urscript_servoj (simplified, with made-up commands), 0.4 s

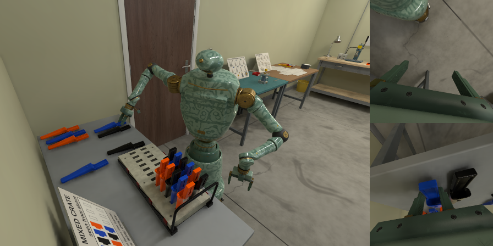R joints 85 126 -115 120 -147 25 -130, 270 -608 788, 52 -26 -81, 45 89 0, 35. L joints 9 55 -32 115 70 -94 68, 338 326 627, 0 0 -100, 0 100 0, 110. Torso joints 229. Base. Camera 1238 289 1515, -81 -31 -49, -39 92 6
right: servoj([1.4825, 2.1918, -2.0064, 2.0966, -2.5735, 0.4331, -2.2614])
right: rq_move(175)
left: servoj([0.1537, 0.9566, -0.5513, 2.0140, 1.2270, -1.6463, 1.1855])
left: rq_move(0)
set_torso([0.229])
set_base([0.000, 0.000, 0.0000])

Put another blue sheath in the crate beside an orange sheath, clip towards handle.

right: servoj([1.1722, 2.1428, -1.5711, 2.0968, -2.1418, 0.5491, -2.3664])
right: rq_move(254)
